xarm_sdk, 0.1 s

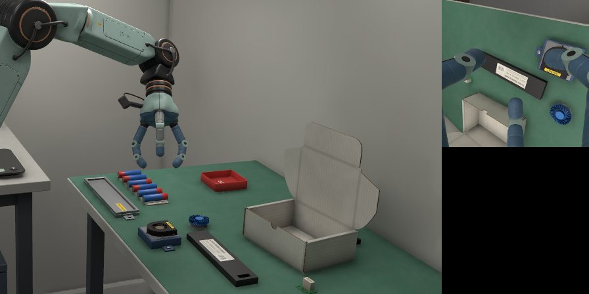R 374 -173 192, -40 -51 -76, 53 56 -64, 67, tips 0 -42 147, 36 21 146, -36 21 146. Base. Camera -679 -1294 683, 71 64 -29, 68 -73 7
arm.set_servo_cartesian([373.8, -173.2, 191.6, -140.0, 2.6, 138.8])
arm.set_gripper_position(403)
arm.move_thumb(0.0, -42.2, 146.7)
arm.move_index(35.7, 20.9, 146.5)
arm.move_middle(-35.7, 20.8, 146.5)
base.move(0.0, 0.0, 0.0)

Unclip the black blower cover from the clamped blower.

arm.set_servo_cartesian([374.1, -174.4, 177.5, -146.7, 8.7, 122.0])
arm.set_gripper_position(406)
arm.move_thumb(0.0, -42.1, 146.3)
arm.move_index(36.2, 21.3, 146.7)
arm.move_middle(-36.2, 21.3, 146.7)
base.move(0.0, -0.1, 0.0)
